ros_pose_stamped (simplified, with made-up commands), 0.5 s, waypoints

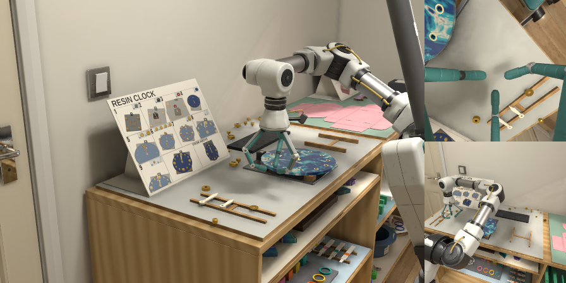R 464 104 896, 0 0 -100, -29 96 0, 35, tips 0 -24 167, 21 12 167, -21 12 167. Base. Camera -227 1236 1418, 60 -74 -30, -78 -63 0
pose: {position: {x: 0.4640, y: 0.1042, z: 0.8958}, orientation: {x: -0.146, y: 0.989, z: -0.002, w: 0.000}}
gripper: {position: 0.0348}
thumb: {thumb_x: 0.0000, thumb_y: -0.0236, thumb_z: 0.1672}
index: {index_x: 0.0207, index_y: 0.0121, index_z: 0.1673}
middle: {middle_x: -0.0206, middle_y: 0.0119, middle_z: 0.1672}
base: {forward: 0.0000, left: 0.0000, turn_left: 0.000}

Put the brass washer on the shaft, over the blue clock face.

pose: {position: {x: 0.4476, y: 0.2153, z: 0.8627}, orientation: {x: -0.279, y: 0.960, z: 0.002, w: 0.000}}
gripper: {position: 0.0351}
thumb: {thumb_x: 0.0000, thumb_y: -0.0238, thumb_z: 0.1673}
index: {index_x: 0.0206, index_y: 0.0122, index_z: 0.1670}
middle: {middle_x: -0.0205, middle_y: 0.0121, middle_z: 0.1670}
